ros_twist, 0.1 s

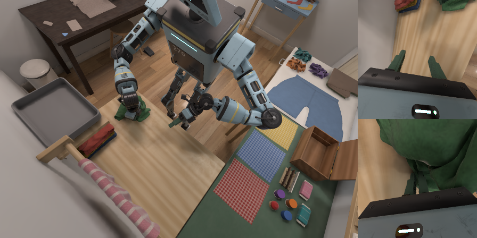R 504 -32 776, 0 0 -100, -92 -40 0, 8. L 435 213 942, 67 -32 -67, -71 -2 -70, 60. Base. Camera 775 399 1709, -44 -21 -87, -64 75 14

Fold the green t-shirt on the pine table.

right_twist: {linear: {x: -0.009, y: -0.008, z: 0.000}, angular: {x: 0.00, y: 0.00, z: 0.03}}
right_gripper: {position: 0.005}
left_twist: {linear: {x: 0.000, y: 0.000, z: 0.000}, angular: {x: 0.00, y: 0.00, z: 0.00}}
left_gripper: {position: 0.060}
cmd_vel: {linear: {x: 0.000, y: 0.000}, angular: {z: 0.00}}
